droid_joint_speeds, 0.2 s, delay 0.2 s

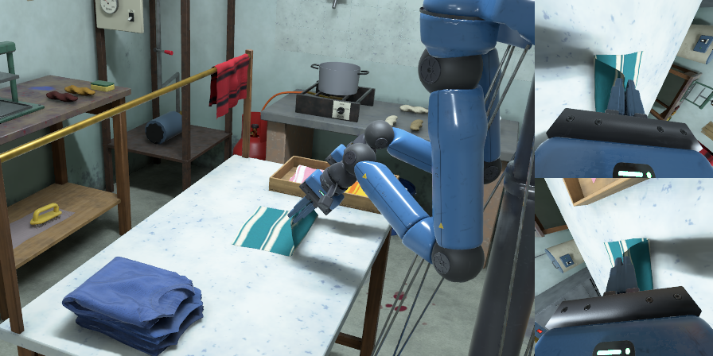R joints -32 -22 135 -20 -80 -60, 396 -107 104, 63 0 -78, -78 0 -63, 2. L joints -34 -21 135 -21 -81 -59, 395 100 106, 63 1 -78, 78 0 63, 7. Torso joints 670. Base. Camera -20 1345 759, 34 -85 -39, -92 -39 5

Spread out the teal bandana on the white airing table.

[-0.16, -0.17, -0.08, 0.04, -0.03, 0.21, 1.00, -0.17, -0.17, -0.08, 0.03, -0.02, 0.21, 0.95, 0.000, 0.000, 0.000, 0.00]
